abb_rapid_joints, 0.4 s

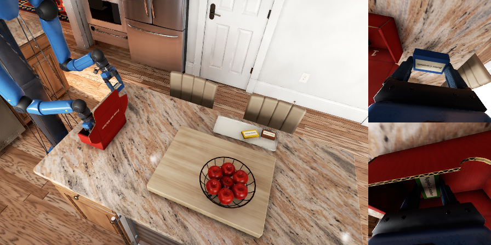R joints -21 4 96 -6 -82 19, 509 -78 29, 33 1 -94, -3 100 0, 49. L joints 3 -8 131 1 -98 -2, 446 228 156, 42 0 -91, 0 100 0, 79. Torso joints 830. Base. Camera 1295 -674 1123, -25 62 -75, 91 41 4
T_ROB_R: MoveAbsJ [-20.8,3.8,96.4,-6.3,-81.9,19.0], vmax, fine, tool0;
T_ROB_R: g_MoveTo 49.1;
T_ROB_L: MoveAbsJ [2.6,-8.2,131.3,1.0,-98.1,-2.0], vmax, fine, tool0;
T_ROB_L: g_MoveTo 78.5;
Set_torso [830.2];
Set_base [0.0,0.0,0.0];

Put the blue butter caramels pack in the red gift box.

T_ROB_R: MoveAbsJ [-20.8,3.7,96.7,-6.3,-82.2,19.0], vmax, fine, tool0;
T_ROB_R: g_MoveTo 63.1;
T_ROB_L: MoveAbsJ [2.4,-8.2,131.3,0.9,-98.0,-1.8], vmax, fine, tool0;
T_ROB_L: g_MoveTo 77.0;
Set_base [0.1,-0.2,0.0];
